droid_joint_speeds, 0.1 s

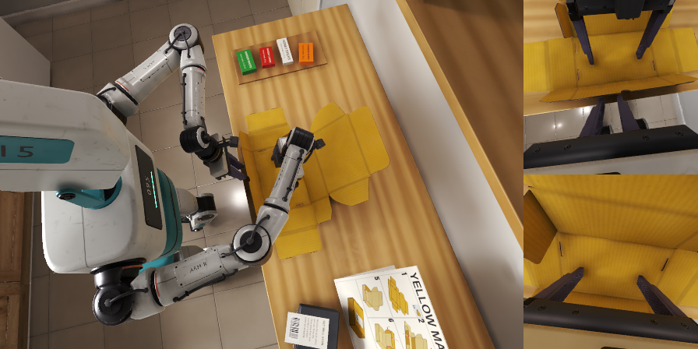R joints 89 -3 -97 52 105 -92 57, 482 32 877, -24 1 -97, -4 -100 0, 127. L joints 92 34 -95 136 69 -84 102, 358 72 913, 32 -11 -94, -5 -99 10, 30. Torso joints 342. Base. Camera 410 -283 1852, 1 33 -94, 96 -26 -8

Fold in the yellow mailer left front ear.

[0.00, 0.01, 0.00, 0.03, 0.00, 0.01, 0.02, 0.00, -0.02, 0.05, -0.02, 0.06, -0.04, 0.00, 0.01, 0.77, 0.002, 0.000, 0.000, 0.00]
